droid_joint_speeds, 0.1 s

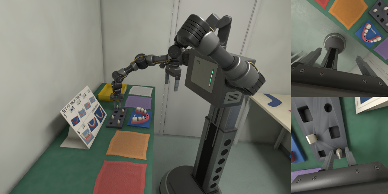R joints 77 43 -118 52 -55 14 38, 556 -528 842, 0 0 -100, 92 -39 0, 34. L joints 124 -7 -88 118 -71 29 -140, 314 -47 1212, 0 0 -100, 0 -100 0, 110. Torso joints 844. Base. Camera 804 818 1588, -32 -85 -43, -94 33 6

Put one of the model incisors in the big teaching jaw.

[-0.01, 0.00, 0.01, 0.04, 0.01, -0.06, 0.03, 0.69, 0.00, 0.00, -0.01, -0.01, 0.00, 0.00, -0.01, 0.00, 0.000, 0.000, 0.000, 0.00]
